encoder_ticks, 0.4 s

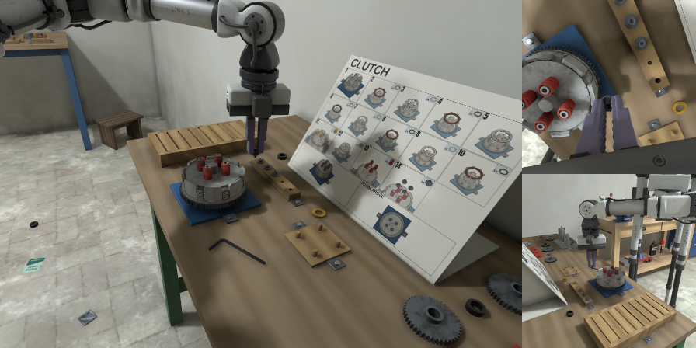R joints -18 100 92 109 -99 -85 -122, 618 -281 115, 0 1 -100, 51 -86 -1, 9. Torso joints 622. Base. Camera 71 -459 392, 83 25 -51, 31 -95 5
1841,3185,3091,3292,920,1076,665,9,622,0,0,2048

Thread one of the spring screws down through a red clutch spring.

1795,3204,3076,3360,905,1078,440,0,623,0,0,2048
